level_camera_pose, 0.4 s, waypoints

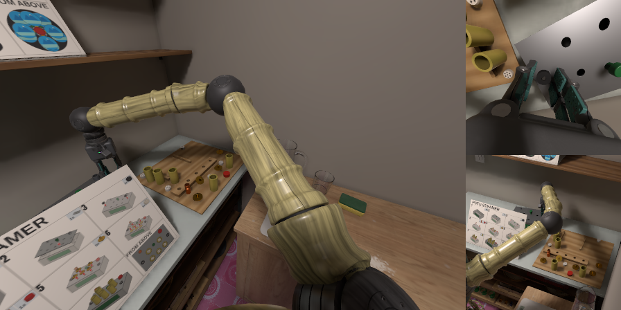R -492 455 538, 0 100 -1, -86 0 -51, 35. Base. Camera 571, 0 56 83, 100 0 0
R377614384500600499414500449035 B500500500

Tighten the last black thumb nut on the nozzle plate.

R377614384500600499467499406035
